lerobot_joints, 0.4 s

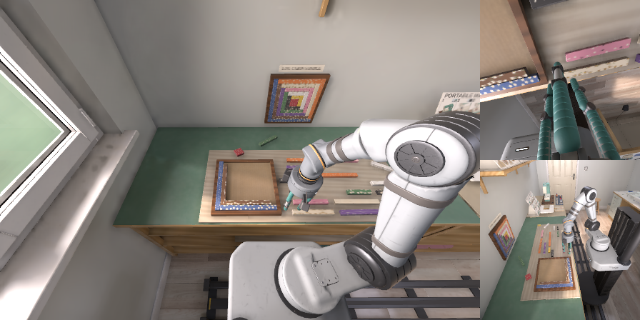R joints 76 -101 12 136 -8 38 -16, 321 -45 868, -1 1 -100, 51 -86 -1, 48. Torso joints 690. Base. Head 0 50. Camera 16 168 1519, 64 0 -77, 0 -100 0
{"j1.pos": 76.0, "j2.pos": -100.7, "j3.pos": 12.1, "j4.pos": 135.5, "j5.pos": -8.4, "j6.pos": 37.8, "j7.pos": -16.5, "grip.pos": 38, "t1.pos": 690.1, "forward.pos": 0.0, "left.pos": 0.0, "turn_left.pos": 0.0, "pan.pos": 0.0, "tilt.pos": 50.5}

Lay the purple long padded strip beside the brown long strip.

{"j1.pos": 87.2, "j2.pos": -86.3, "j3.pos": 11.8, "j4.pos": 135.8, "j5.pos": -9.1, "j6.pos": 38.1, "j7.pos": -42.0, "grip.pos": 38, "t1.pos": 690.1, "forward.pos": 0.0, "left.pos": 0.1, "turn_left.pos": 0.0, "pan.pos": 0.0, "tilt.pos": 50.5}
